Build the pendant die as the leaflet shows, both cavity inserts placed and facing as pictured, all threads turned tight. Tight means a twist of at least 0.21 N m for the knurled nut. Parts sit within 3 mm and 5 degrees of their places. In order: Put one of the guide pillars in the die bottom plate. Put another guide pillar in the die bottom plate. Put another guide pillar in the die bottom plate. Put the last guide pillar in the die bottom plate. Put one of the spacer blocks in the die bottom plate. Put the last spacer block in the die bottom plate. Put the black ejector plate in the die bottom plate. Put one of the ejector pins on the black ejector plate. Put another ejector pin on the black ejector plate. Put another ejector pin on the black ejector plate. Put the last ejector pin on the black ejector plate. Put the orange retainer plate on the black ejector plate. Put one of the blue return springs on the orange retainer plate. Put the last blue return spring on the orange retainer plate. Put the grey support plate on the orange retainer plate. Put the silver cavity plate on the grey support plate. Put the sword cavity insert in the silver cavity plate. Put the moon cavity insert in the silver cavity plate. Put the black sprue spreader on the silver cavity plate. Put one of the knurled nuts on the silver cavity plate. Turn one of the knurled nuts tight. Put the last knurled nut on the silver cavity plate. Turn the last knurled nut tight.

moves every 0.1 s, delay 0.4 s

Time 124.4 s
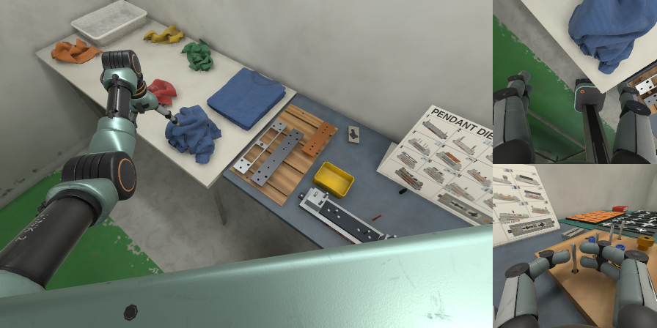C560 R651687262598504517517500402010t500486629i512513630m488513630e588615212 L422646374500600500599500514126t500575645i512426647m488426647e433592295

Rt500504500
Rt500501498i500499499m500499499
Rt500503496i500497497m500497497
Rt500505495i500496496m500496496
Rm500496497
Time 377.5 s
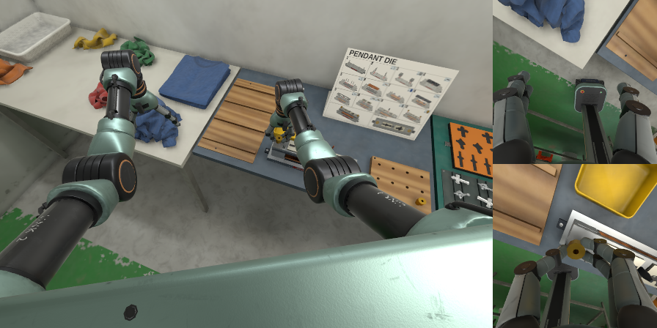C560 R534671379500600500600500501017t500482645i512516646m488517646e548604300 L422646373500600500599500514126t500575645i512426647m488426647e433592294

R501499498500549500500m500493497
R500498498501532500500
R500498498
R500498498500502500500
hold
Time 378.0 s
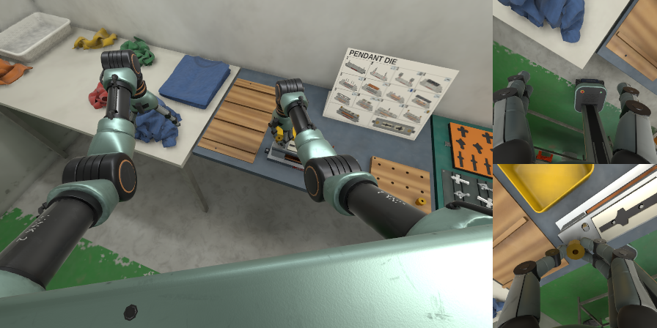C560 R534672379500600500556500417017t500481645i512515646m488516646e548604300 L422646373500600500599500514126t500575645i512426647m488426647e433592294

hold
R500498498500499500500t500508497i500494497m500495498
R500498498500498500500t500503499i500498499m500498499
R500498498500497500500t500499500i500501500m500501500
R500498498500495500500t500498500i500502500m500502500
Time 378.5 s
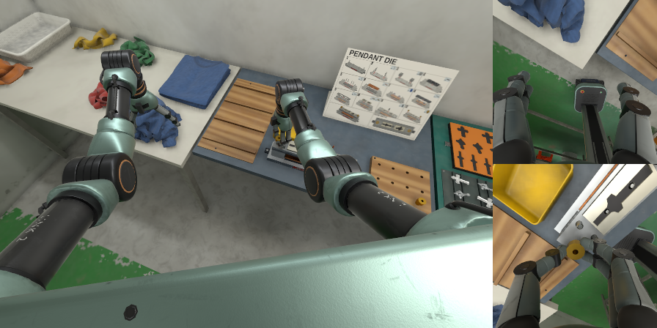C560 R534672379500600500539500408017t500481645i512515646m488516646e548604300 L422646373500600500599500514126t500575645i512426647m488426647e433592294

R500498498500487500500t500497500i500503500m500503500
R500499498500476500500i500503500m500503500
R500499498500463500500t500498500
R500499498500452500500
R500498498500447500500i500502500m500502500
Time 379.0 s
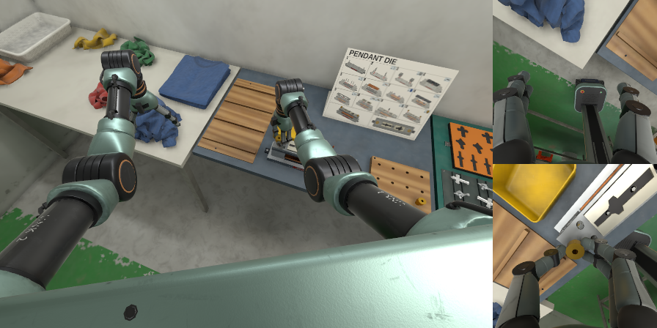C560 R534671379500600500546500411022t500479645i512517646m488518646e548604300 L422646374500600500599500514126t500575645i512426647m488426647e433592294

R500499498500446500500
R500499498500447501500i500502501
R500499498500447501500i500502501m500501500
R501498498500448500500
R501498498500447500500m500501500
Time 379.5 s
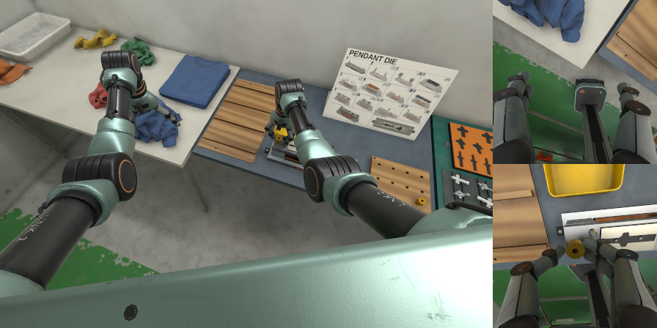C560 R534671379501600500595499470027t500476645i512520646m488521646e548604300 L422646374500600500599500514126t500575645i512426647m488426647e433592294

R501499498500446500500
R501499498501447500500
R501499498501447500500
R501498499500448500500
R501498499500447500500
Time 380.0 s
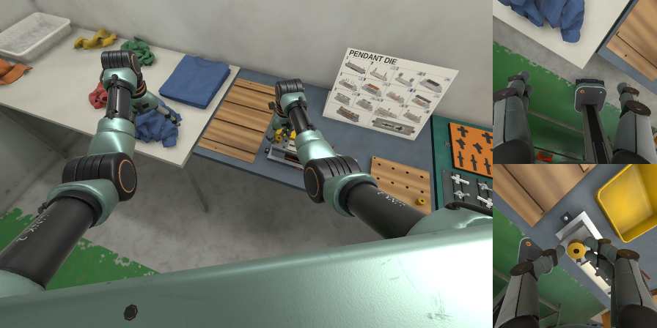C560 R534671379500600500577500564029t500476645i512522647m488522646e548604300 L422646374500600500599500514126t500575645i512426647m488426647e433592294

R501498499500447500500
R501499499500447500500
R501498499500447500500
R501498499500447500500
R501499499500446500500
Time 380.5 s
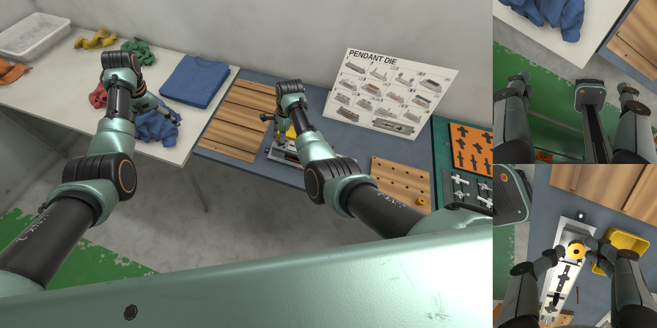C560 R534671378500600500489500599029t500476645i512522647m488523646e548605300 L422646374500600500599500514126t500575645i512426647m488426647e433592294

R500499499500446500500
R500499499500448500500
R500498499500447500500
R501498499500447500500
R501499499500446500500
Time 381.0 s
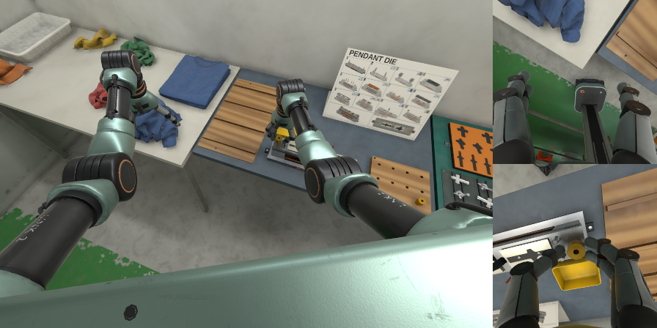C560 R535671379500600500410500545029t500476645i512522647m488523646e548604300 L422646374500600500599500514126t500575645i512426647m488426647e433592294

R500499499500446500500
R500499499500447500500
R499499499501446500500
R499498499501447500500
R500498498500451500500
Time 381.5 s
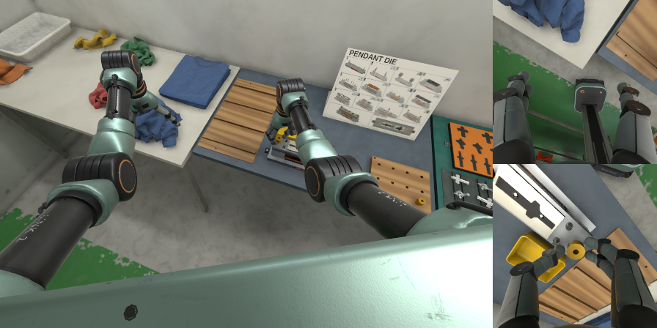C560 R535671379500600500414500450029t500476645i512522647m488523646e548604300 L422646374500600500599500514126t500575645i512426647m488426647e433592294

R500499498500468500500
hold
hold
hold
Rt500505500i500495500m500496500
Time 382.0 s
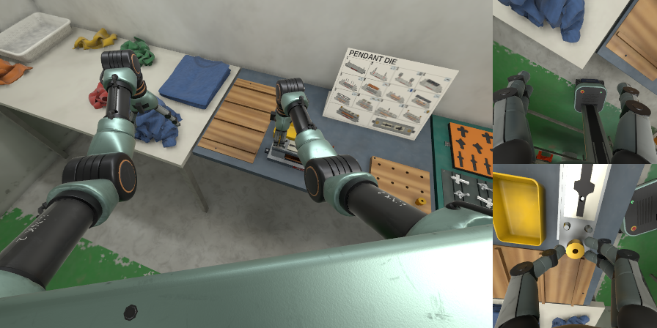C560 R534671379500600500490500401029t500476645i512522647m488523646e548604301 L422646374500600500599500514126t500575645i512426647m488426647e433592294

R500498498500501500500
R501498499500503500500i500495500m500496500
R501499498500506500500t500499500i500497500m500496500
R501499498500514500500t500504499m500499500
R501499498500524500500t500509497i500495498m500496499
R501499498500537500500t500514495i500492497m500493497
